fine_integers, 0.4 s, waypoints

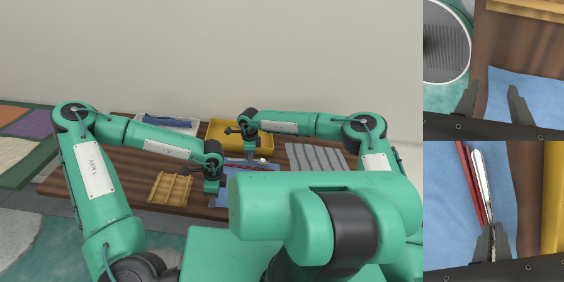R 656 -20 41, -2 -17 -98, 100 -7 -1, 6. L 428 123 46, -1 -8 -100, 100 -7 -1, 42. Base. Camera -68 114 698, 78 5 -62, 9 -100 4
65602,-2019,4110,22075,20607,-2015,578,42819,12311,4588,22561,21075,-1008,4233,0,0,0

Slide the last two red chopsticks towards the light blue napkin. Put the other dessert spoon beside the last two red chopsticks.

65498,-2475,3218,22073,20602,-2022,579,42853,12384,4570,22608,21112,-989,4233,-4,-39,-3
